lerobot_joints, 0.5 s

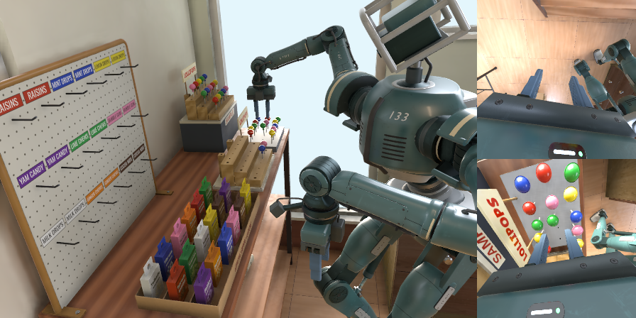R joints 42 127 -68 92 -62 72 -90, 168 -663 128, 1 1 -100, -82 57 0, 33. L joints 89 51 -80 108 -88 99 11, 436 217 124, 0 0 -100, -72 -69 0, 53. Torso joints 312. Base. Camera 775 756 686, -29 -85 -44, -93 36 -9
{"right_j1.pos": 41.6, "right_j2.pos": 127.4, "right_j3.pos": -68.1, "right_j4.pos": 91.7, "right_j5.pos": -61.5, "right_j6.pos": 71.5, "right_j7.pos": -90.1, "right_grip.pos": 30, "left_j1.pos": 88.9, "left_j2.pos": 50.8, "left_j3.pos": -80.3, "left_j4.pos": 108.4, "left_j5.pos": -87.7, "left_j6.pos": 98.7, "left_j7.pos": 11.5, "left_grip.pos": 48, "t1.pos": 312.2, "forward.pos": 0.0, "left.pos": 0.0, "turn_left.pos": 0.0}

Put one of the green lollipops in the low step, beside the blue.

{"right_j1.pos": 41.9, "right_j2.pos": 125.0, "right_j3.pos": -71.5, "right_j4.pos": 88.1, "right_j5.pos": -62.2, "right_j6.pos": 69.6, "right_j7.pos": -92.8, "right_grip.pos": 30, "left_j1.pos": 88.9, "left_j2.pos": 50.8, "left_j3.pos": -80.3, "left_j4.pos": 108.4, "left_j5.pos": -87.7, "left_j6.pos": 98.8, "left_j7.pos": 11.5, "left_grip.pos": 48, "t1.pos": 312.2, "forward.pos": 0.0, "left.pos": -0.1, "turn_left.pos": 0.0}
